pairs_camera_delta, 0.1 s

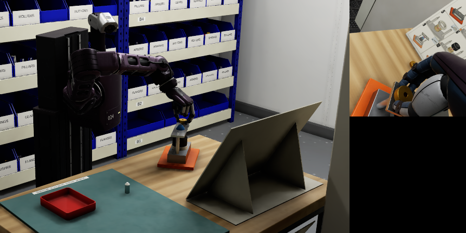R 28 12 1991, -4 95 31, 93 15 -33, 18, tips 13 23 104, 20 54 105, 5 54 105, -8 34 51, -18 33 46. Base. Camera 759, 4 -95 -31

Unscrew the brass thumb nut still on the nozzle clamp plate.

position x=+0 y=+0 z=+0 rotation rx=+1.2 ry=-27.5 rz=-9.1 grip=-14 thumb thumb_x=+1 thumb_y=+15 thumb_z=-5 index index_x=-1 index_y=-7 index_z=-2 middle middle_x=+0 middle_y=-8 middle_z=-3 ring ring_x=+0 ring_y=+0 ring_z=-2 little little_x=+0 little_y=+1 little_z=-2
